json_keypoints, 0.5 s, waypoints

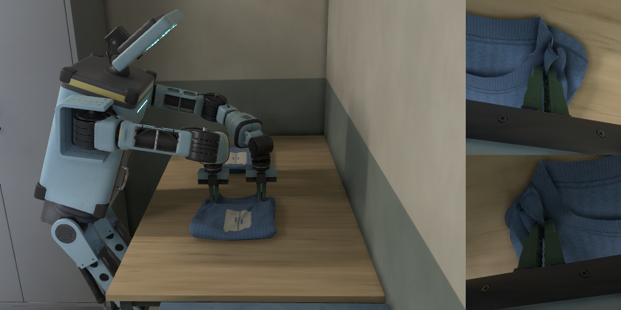R 377 38 24, -1 -1 -100, 100 -2 -1, 5. L 553 49 26, 0 -1 -100, 100 -1 0, 5. Base. Camera 532 -1680 831, -4 94 -34, 100 4 -3
{"right": {"points": [377.8, 38.5, 144.2, 364.5, 38.1, 24.2, 389.7, 37.5, 24.1]}, "left": {"points": [552.9, 50.3, 145.6, 565.3, 48.7, 25.6, 540.6, 49.1, 25.6]}, "base": [0.0, 0.0, 0.000]}

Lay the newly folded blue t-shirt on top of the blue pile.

{"right": {"points": [373.5, 37.2, 143.3, 352.0, 37.8, 23.4, 393.2, 36.8, 23.1]}, "left": {"points": [558.1, 50.1, 144.3, 578.5, 49.0, 24.3, 537.6, 49.5, 24.3]}, "base": [0.0, -0.1, 0.000]}
